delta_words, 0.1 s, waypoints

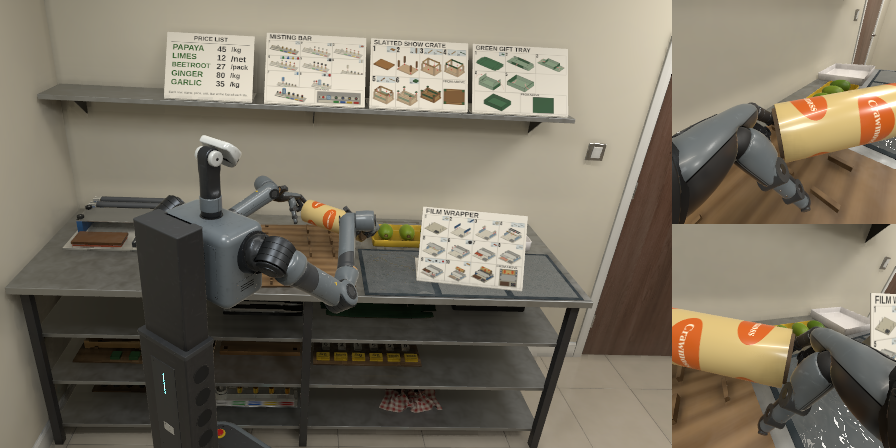R 150 968 1925, -32 85 42, 66 -12 74, 65, tips 17 -13 122, 28 94 126, 6 44 75, -13 40 67. L -88 968 2085, 50 85 -17, -47 9 -88, 73, tips 17 13 122, 29 -107 123, 6 -44 75, -13 -40 67. Base. Camera 1131, 2 43 90, 100 -6 0

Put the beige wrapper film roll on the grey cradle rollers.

R left 3 up 4 ccw 1 tipright 1 open 1t500501500i500502499m500500500r500500500 L up 3 near 3 tipaway 1 open 1t500500500i501496498m500500500r500500500 B500500493
